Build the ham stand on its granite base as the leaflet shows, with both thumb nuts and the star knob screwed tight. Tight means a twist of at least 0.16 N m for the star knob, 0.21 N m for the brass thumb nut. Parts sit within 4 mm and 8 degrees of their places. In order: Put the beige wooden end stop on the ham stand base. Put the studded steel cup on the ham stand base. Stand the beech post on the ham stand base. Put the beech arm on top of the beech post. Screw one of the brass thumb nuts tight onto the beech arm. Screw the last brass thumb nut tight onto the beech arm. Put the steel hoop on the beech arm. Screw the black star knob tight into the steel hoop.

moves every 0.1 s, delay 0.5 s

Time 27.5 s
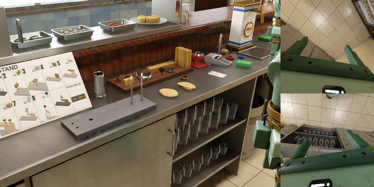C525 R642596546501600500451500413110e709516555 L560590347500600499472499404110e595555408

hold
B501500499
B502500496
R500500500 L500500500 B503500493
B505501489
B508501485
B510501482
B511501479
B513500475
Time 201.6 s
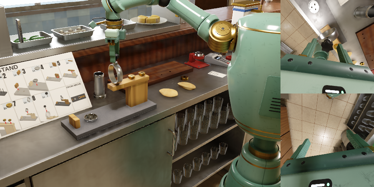C525 R737596586500600499407500538110e754515521 L473596534499600499502501600062e526539585

L500500499500446500500
L500499499500446500500
L500500500501446500500e492522496
L500500500501446499500
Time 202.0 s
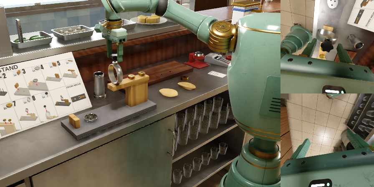C525 R737596586500600499407500538110e754515521 L473596535500600499428500569062e523550588

L500499499500446499500
L500500499500445500500e498506499
L500500500500446500500e501500501
L500499501500446500500e500500500
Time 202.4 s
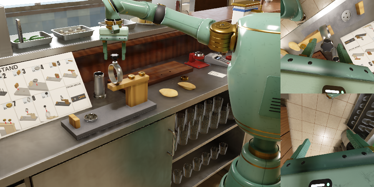C525 R737596586500600499407500538110e754515521 L473596535499600499400499493062e520559588

L500499500500448500500e499500499
L500500499501456500500e500500500
L500500499500466500460e501498501
L500499500500480500460
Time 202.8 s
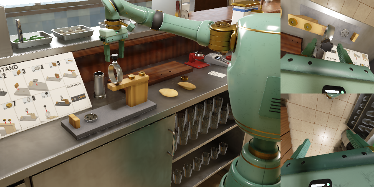C525 R737596586500600499407500538110e754516521 L473596535499600499438499422062e518566586

L500499500500494500462
L500500500
L500500500500504500500
L500500500500522500500
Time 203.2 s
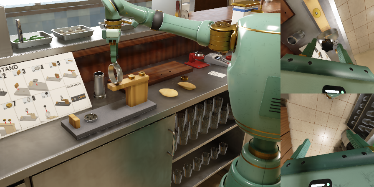C525 R737596586500600499407500538110e754516521 L473596535499600500506500400062e518566586

L500500500500542500500
L500500500500551500500
L500500500500552500500
L500500500500551500500
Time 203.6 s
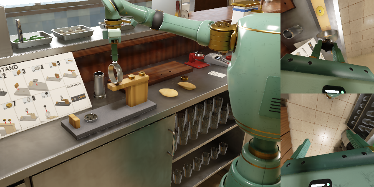C525 R737596586500600499407500538110e754516521 L473596535500600499516500401031e518566586

L500500500500552500500
L500500500500552500500
L500500500500552500500
L500500500500552501500
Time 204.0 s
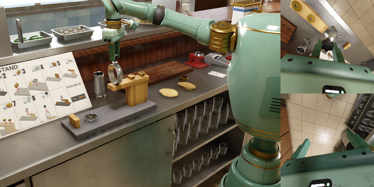C525 R737596586500600499407500538110e754516521 L473596535500600500455499410031e519561587

L500500500501551501500
L500500499500552500500
L500500500500552500500
L500500500500552500500
